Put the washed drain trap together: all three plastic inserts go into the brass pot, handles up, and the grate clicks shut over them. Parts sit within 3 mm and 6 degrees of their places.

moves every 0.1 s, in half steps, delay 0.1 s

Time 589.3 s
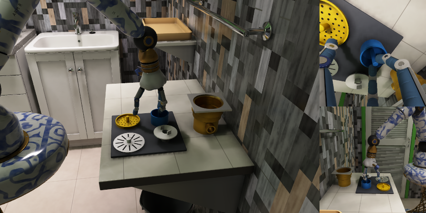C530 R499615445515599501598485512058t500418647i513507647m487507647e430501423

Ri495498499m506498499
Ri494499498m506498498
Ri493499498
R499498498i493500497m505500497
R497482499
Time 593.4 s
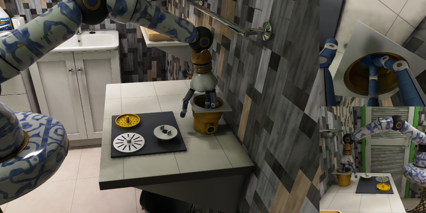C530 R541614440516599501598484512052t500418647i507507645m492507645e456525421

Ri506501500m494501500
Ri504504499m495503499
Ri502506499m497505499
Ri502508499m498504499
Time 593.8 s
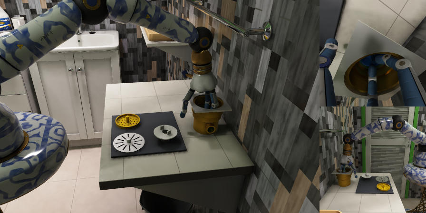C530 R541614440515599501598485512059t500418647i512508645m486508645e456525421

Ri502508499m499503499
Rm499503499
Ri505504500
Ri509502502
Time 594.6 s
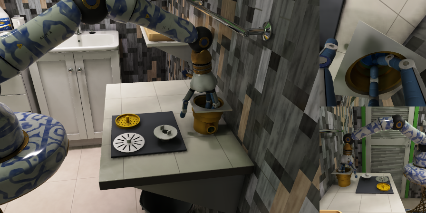C530 R541613439516599501598484512062t500418647i514511644m487512644e456524421

hold
R499482503i501502501m497498501
R499460503i501503502m495497502
R499444503i499504502m498498501
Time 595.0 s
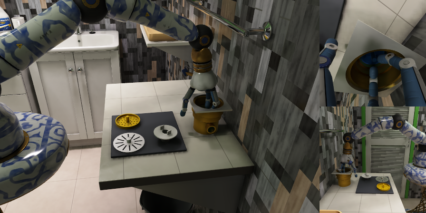C530 R541611440516599501598484512065t500418647i517511644m484511645e456524421

R500438500i498500501m501499501
R497444497501506502500i499497501
R489454496501512502500
R476470491499518503500i500497500
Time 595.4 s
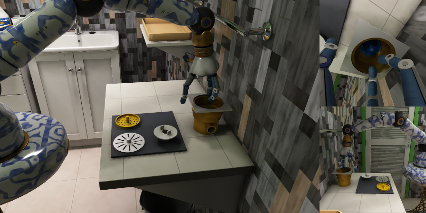C530 R540599440515599501598485509064t500418647i515511646m484509646e454520419

R462482485499524503500i500498500
R451492481499532503500
R447500480499536503500
R447506480499536503500
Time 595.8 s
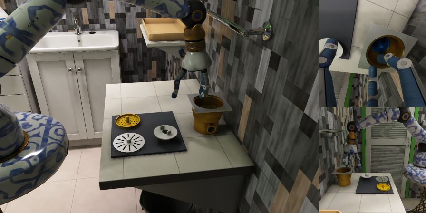C530 R531595436514599498598486489063t500418647i515509646m484509646e448512420

R449510480500536504500
R451512479502536504500
R451514481502538504500e470484512
R451516481500538504500
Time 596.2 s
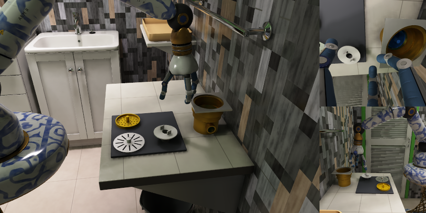C530 R520598432511599495592488462062t500418647i515509646m484509646e440506421

R452520482500536504500
R453522480502536504500
R454524482502536504500
R454530482502536504500
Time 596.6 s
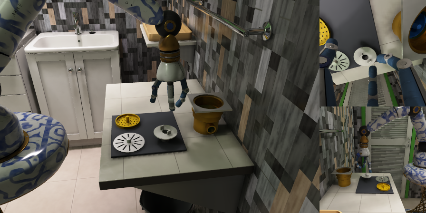C530 R510602427507600494578491438062t500418647i515509646m484509646e434503423

R458534484501532502500
R470532487501524502500
R484526494501516502500
R494516496
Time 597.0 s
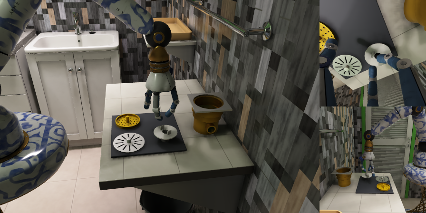C530 R502609424504600493563492423062t500418647i515509646m484509646e431502424

R497504499500502500500
hold
hold
Ri506503500m494503500
hold
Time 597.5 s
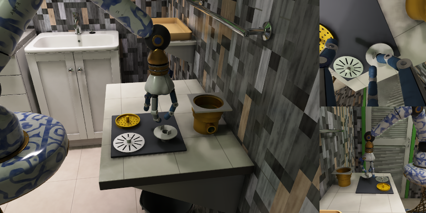C530 R501611424504600493561492421062t500418647i515509646m484509646e431503425

hold
hold
hold
hold
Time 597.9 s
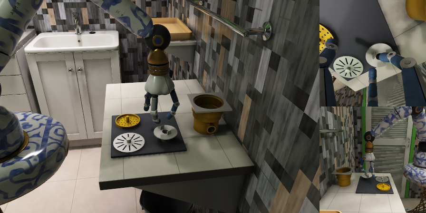C530 R501610424504600493561492421071t500418647i521512646m479512646e431503425

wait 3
R499510498500498500500
R497520499500496500500
R497524499502496499500
R499524498
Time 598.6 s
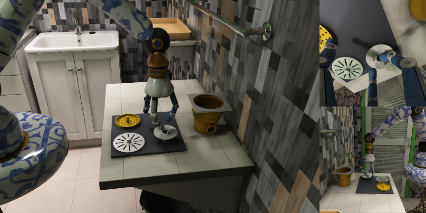C530 R501613424504600494563492423071t500418647i521512646m479512646e432503425

R500522500
R500520500
R500512500
hold
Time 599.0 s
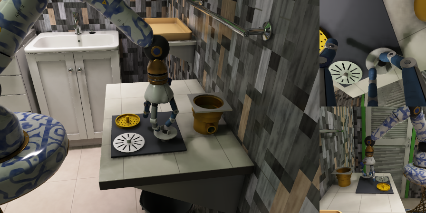C530 R501618424504600494563493423071t500418647i521512646m479512646e434505425

hold
Ri495497501m505497501
hold
hold
Ri494497500m505497500
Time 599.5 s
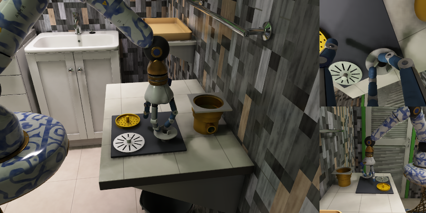C530 R501618424504600494563493423066t500418647i518510647m482510647e434505425

Ri495497499m506497499
hold
Ri495498499m506497499
Ri493497498m507497499
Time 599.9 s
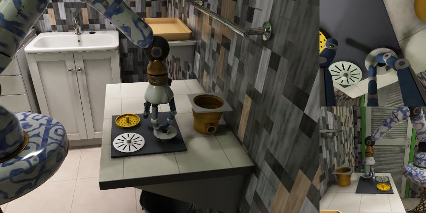C530 R501618424504600494563493423061t500418647i515507647m486508647e434505425

Ri491498497m508497498
Ri490498496m510498497
Ri488499495m511499495
Ri487500495m511501496
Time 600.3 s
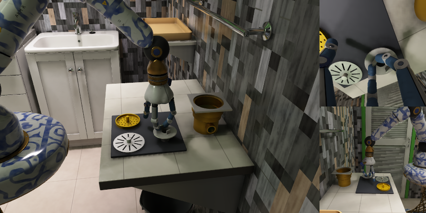C530 R501618424504600494563493423059t500418647i514506648m486506648e434505425

R500498500
R500484500
R499470498
R497460497500494500500
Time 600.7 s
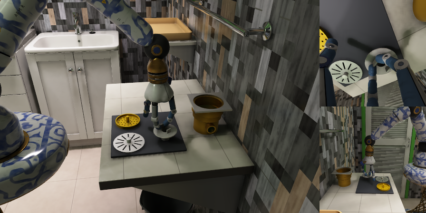C530 R501616424505600494563493423059t500418647i513508647m486507648e434505425

R497452499498488501500
R509438505498482501500
R524426513500474500500
R542426520501468502500
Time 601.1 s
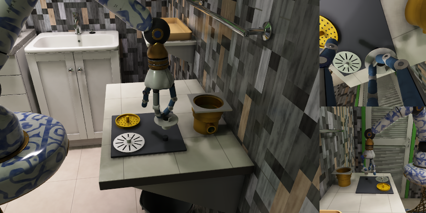C530 R502604425505600494571492430059t500418647i513508647m486507648e430500422

R556436525501468502500
R564448530500468500500
R568456533500466500500
R573464534500466500500
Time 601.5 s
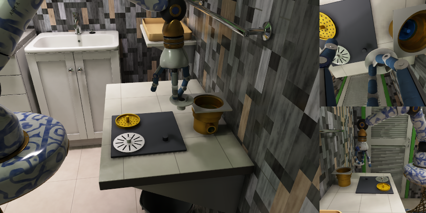C530 R514591431505600496586493450059t500418647i513508647m486507648e434501420

R578474535500466500500
R578490535501470497500
R571506534501474497500
R548518524502480499500
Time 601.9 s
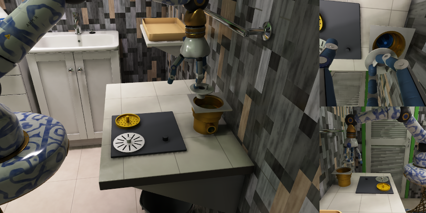C530 R531586438506600497596493472059t500418647i513508647m486507648e447512420

R527524512502488499500
R511516504
R503506503
hold
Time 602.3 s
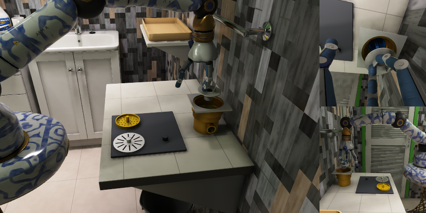C530 R536590441506600498598494479059t500418647i513508647m486507648e454521420

hold
R500514500
R502532499
R502550499e503516512
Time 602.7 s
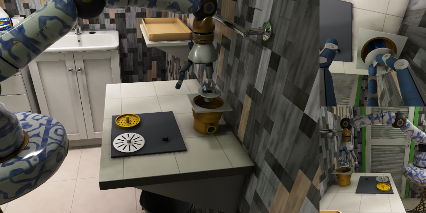C530 R536593441506600498598493479059t500418647i513508647m486507648e454521420

R500558500e504518514
R500556500e505516511
R500548500
R500534500
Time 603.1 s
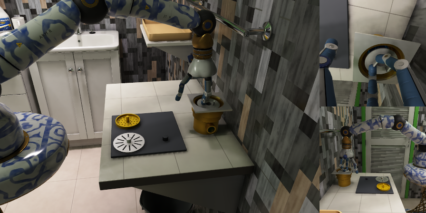C530 R537604441506600498598493479059t500418647i513508647m486507648e455525422

R500522500
R500516500
R500516500
R500516500
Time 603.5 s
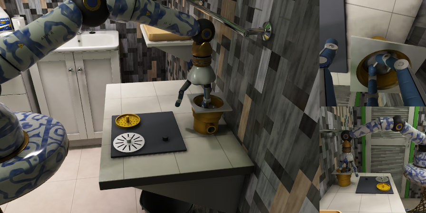C530 R537610441506600498598493479059t500418647i513508647m486507648e456527423

R500516500
R500512500
hold
hold
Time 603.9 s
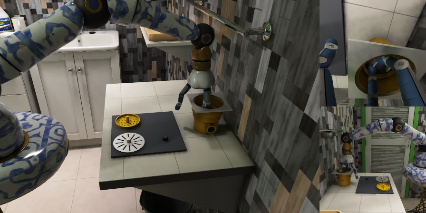C530 R537613441506600498598493479059t500418647i513508647m486507648e457528424

hold
Ri505503500m495503500
hold
hold
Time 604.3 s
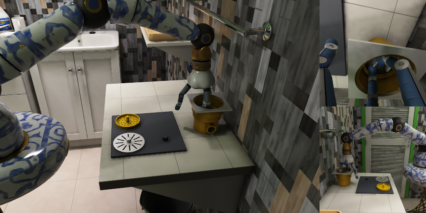C530 R537613441506600498598493479061t500418647i514508647m484508648e456528424

Ri504502500m496502500
Ri501501500m499501500
Ri501500500m501500500
Ri500499500m502499499
hold
Ri500498500
Ri500498501
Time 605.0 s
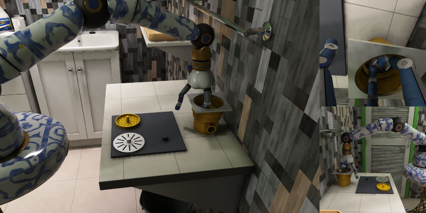C530 R537613441506600498598493479065t500418647i517510647m483510647e456528424

Rm500500501
hold
R499496498i499500500
R499484498i500501500
R500468500i500502499m500500499
R500450500i501501499
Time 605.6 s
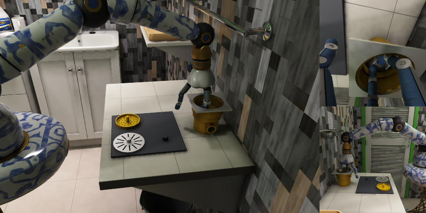C530 R537611441506600498598493479064t500418647i517509648m483510648e456527423

R500440500i501501499m499501499
R500446500
R499462498
R500480500
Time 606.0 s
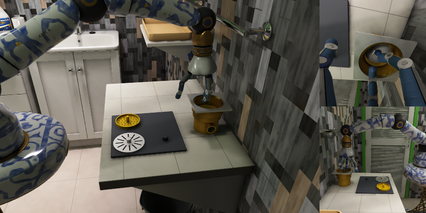C530 R537600441507600498598493479066t500418647i518510647m482510647e455523422

hold
hold
hold
R482502495500498500500t500510501i503502500m497502500
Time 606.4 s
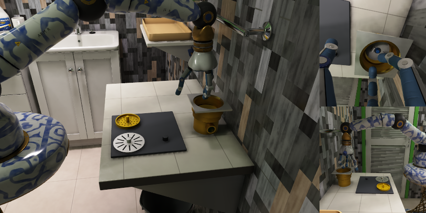C530 R537598441506600498598493479066t500418647i518510647m482511647e455523422

R463504491t500518500
R438502489499498498500t500521500
R420502489498496496500t500519499
R405500491498494496500t500517500
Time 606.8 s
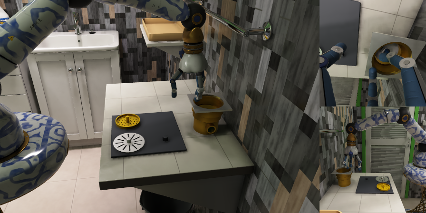C530 R527599439508600498598492481057t500437647i520512647m479512647e448515422

R401498491499494498500t500515500
R400498493499494498500t500512500e421442492
R400498498499494498500t500512500
R400498502499496498500t500512500
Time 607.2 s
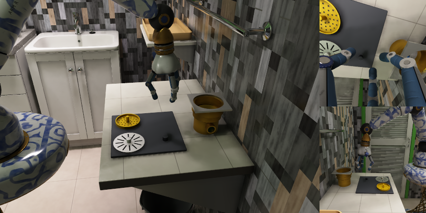C530 R505598437511599498598489486046t500455647i521512647m479512647e431500421

R401498504498496496500t500513500
R400502507497494497500t500513500
R401510510497494499500t500502499i498499499m502499499
R415526515499494498500t500506497i491495496m509495496
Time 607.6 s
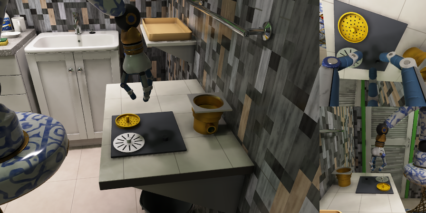C530 R483599439514599498598485490036t500470647i521512647m479512647e415490415

R430540519499496498500t500505500i501500500m500500499
R454554519499496498500t500508499i495497498m505497498
R477562517t500511497i490494495m510494495
R497556512500498500500t500501500i504502501m496502501
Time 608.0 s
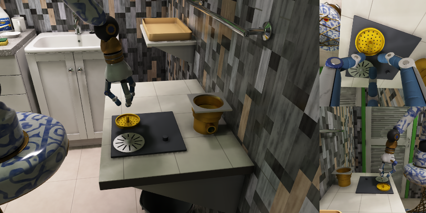C530 R470608442517599498598483494025t500476646i517510645m483510645e409489415

R503540507500498500500
R503520503m491505504
Rt500498501
hold
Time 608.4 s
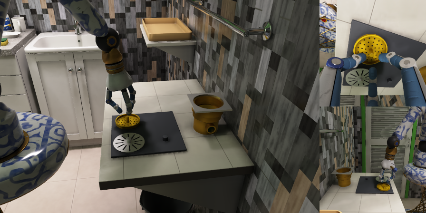C530 R471616444517599498598483494031t500476646i520511646m480512646e412492421

hold
hold
R500510500t500502500i498499500m502499500
R502522499t500504500i496498500m504497500
R502526499t500504500
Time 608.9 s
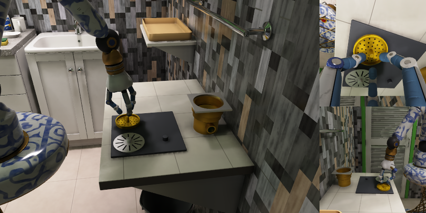C530 R471617444517599498598483494031t500477646i521512646m480512647e413493422

R500526500t500504500i496498500m504497500
R500524500t500504500i496498500m505498500
R501520502t500504500i496498500m505498500
R500512500t500504500i496498500m505498500
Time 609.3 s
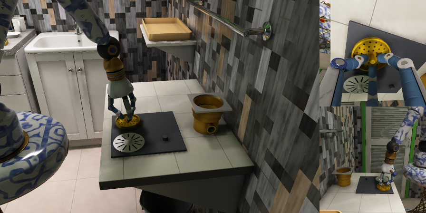C530 R471623444517599498598483494020t500482646i516509646m485509647e416495425

Rt500504500i496498500m505497500
Rt500504500i496498500m505497500
Rt500504500i496498500m505497500
Rt500504500i496497500m505497499
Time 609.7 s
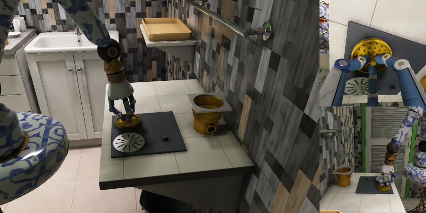C530 R471624444517599498598483494010t500486646i512507647m490506647e417496426

Rt500502499i497498498m504497497
R500496500t500506497i492495495m509495494
R502482499t500509494i487493491m514492490
R509462500t500510494i487493492
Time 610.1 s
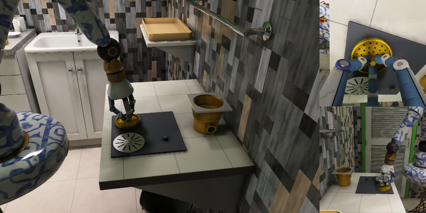C530 R471623444517599498598483494007t500487647i511506646m491505647e416496425

R530444497m513493492
R554434497
R572436493499500498500
R585442494
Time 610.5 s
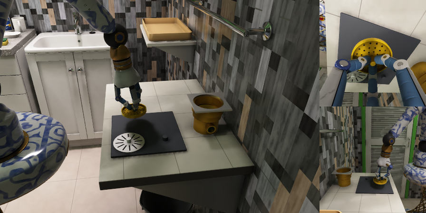C530 R479611443517599498598483495006t500488646i511506646m492505646e415493421

R591448493
R593454492
R593458492e544524509
R596462493e549528510
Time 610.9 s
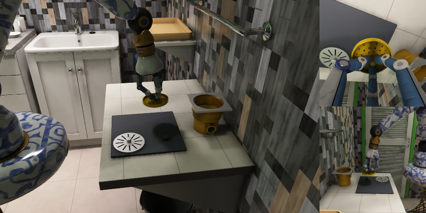C530 R499600442517599498598483494006t500488646i511506646m492505646e422495419

R599466494e557534509
R600470493e562540505
R599476494e565548503
R599480494e571556500
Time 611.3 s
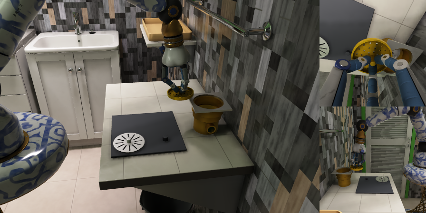C530 R521593441517599498598483494006t500488646i511506646m492505646e434502421

R594492494e572562498
R585504494501498497500
R560516496
R532520498
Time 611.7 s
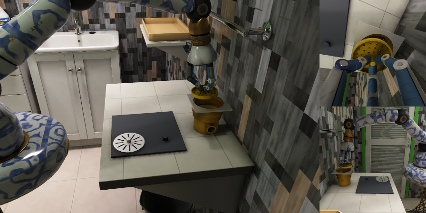C530 R540592439517599498598483495006t500488646i511506646m492505646e450516421

R512514501
hold
R500500500
hold
R500502500
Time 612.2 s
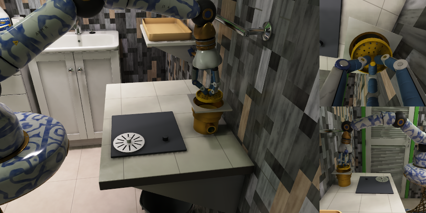C530 R542595439517598498598483495006t500488646i511506646m492505646e454520420

R500512500501500502500
R498522501502500504500
R499524498
R499518498
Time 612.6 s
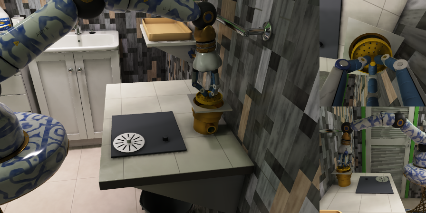C530 R542597439516599499599484495006t500488646i511506646m492505646e455521420

R500514500m512493493
R501516502
R500522500
R500526500
